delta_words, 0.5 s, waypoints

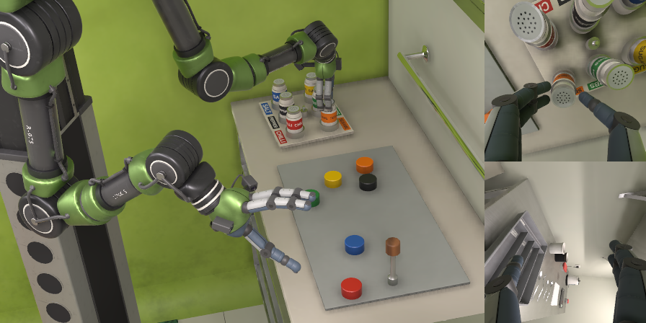R 4 841 1000, 91 20 -36, 19 -98 -8, 126, tips 0 -75 146, 12 74 147, -12 74 147. L 120 1149 1926, 0 100 0, 27 0 96, 42, tips 0 29 144, 12 -29 146, -12 -30 146. Base. Camera 1246, -6 57 82, 99 10 0

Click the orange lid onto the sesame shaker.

R right 0 tipaway 0i500500500m500500500 L right 17 up 32 near 48 cw 6 open 13t500508501i500494500m500495500 B500501500
